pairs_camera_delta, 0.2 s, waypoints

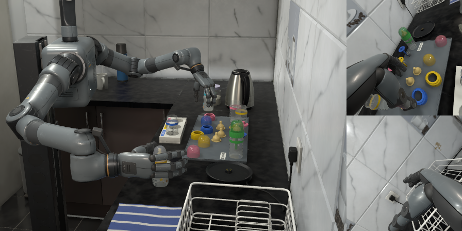R -16 97 1167, 73 -23 64, 68 23 -70, 96, tips 17 -13 122, 29 106 123, 6 107 125, -18 107 121. L 136 -64 1969, 0 95 31, -64 -24 73, 72, tips 16 -2 123, 28 -91 125, 6 -91 125, -13 -40 67. Base. Camera 727, -1 -95 -32

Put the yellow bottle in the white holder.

R: position x=+0 y=+0 z=+0 thumb thumb_x=+0 thumb_y=+0 thumb_z=+0 index index_x=+0 index_y=+0 index_z=+0 middle middle_x=+0 middle_y=+0 middle_z=+0 ring ring_x=+0 ring_y=+0 ring_z=+0 | L: position x=+49 y=-4 z=+21 rotation rx=+0.3 ry=-8.3 rz=-3.4 grip=+1 thumb thumb_x=+0 thumb_y=+0 thumb_z=+0 index index_x=+0 index_y=+0 index_z=+0 middle middle_x=+0 middle_y=+0 middle_z=+0 ring ring_x=+0 ring_y=+0 ring_z=-1 | base forward=+0 left=+0 turn_left=+0.0
